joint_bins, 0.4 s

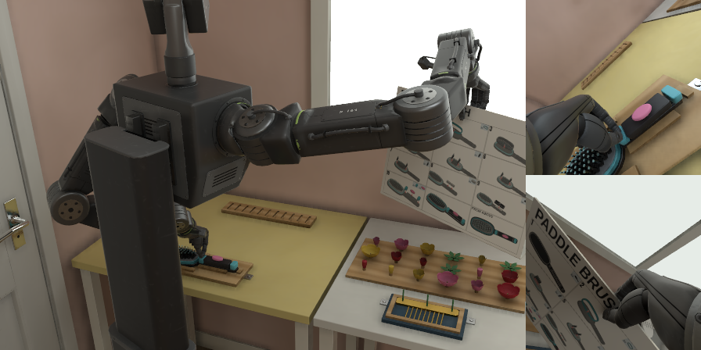R joints 121 70 -106 92 86 -68 23, 555 -404 1328, 1 0 -100, 100 0 1, 0, tips 12 30 105, 16 42 105, 4 41 103, -11 38 102, -23 41 92. L joints -42 18 -13 118 -27 -47 57, 244 225 850, 1 -1 -100, -94 -34 -1, 0, tips 13 -34 103, 14 -43 104, 5 -37 60, -8 -34 54, -18 -33 48. Torso joints 916. Base. Camera -708 -957 1758, 66 64 -40, 68 -73 -4

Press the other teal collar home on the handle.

128 128 128 128 128 128 128 0 128 128 128 128 128 128 128 128 128 128 128 128 128 128 128 125 129 128 137 130 123 126 0 127 131 129 127 125 129 128 128 126 128 128 126 128 128 127 128 128 128 128
